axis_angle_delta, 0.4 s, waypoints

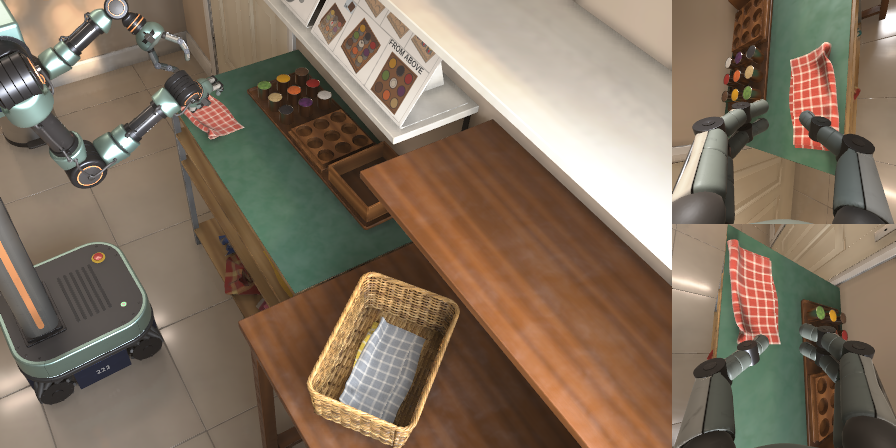R 562 -93 174, 49 53 -69, 81 1 59, 34, tips 0 -26 146, 12 25 147, -12 25 147. L 561 99 172, 50 -53 -68, -81 -1 -59, 34, tips 0 26 146, 12 -25 146, -12 -25 147. Base. Camera -38 -1619 1484, 37 54 -76, 84 -55 3

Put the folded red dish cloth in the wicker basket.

right position: 0.1 -0.2 -0.1; rotation: 0.95 0.21 0.25 0.2; gripper: 3.4; thumb: 0.0 0.0 0.0; index: 0.0 0.0 0.0; middle: 0.0 -0.1 0.0
left position: 0.2 -0.2 -0.1; rotation: 0.92 0.36 0.15 0.2; gripper: 3.4; thumb: 0.0 -0.1 0.0; index: 0.0 0.0 0.0; middle: 0.0 0.0 0.0
base: -1.0 0.8 1.5
